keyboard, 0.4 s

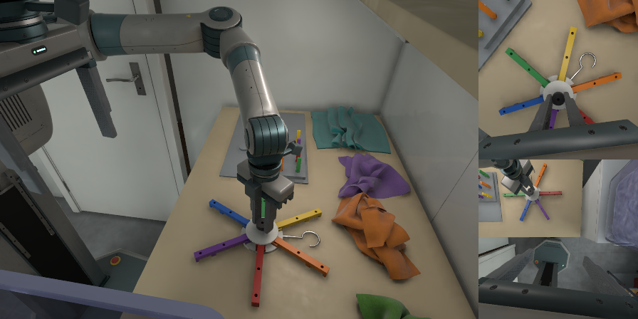R -252 234 321, 0 100 0, -32 0 -95, 128. L 44 539 428, 0 100 0, 68 0 -74, 30. Base. Camera 592, -2 62 79, 100 3 0

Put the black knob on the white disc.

L> f9 x30
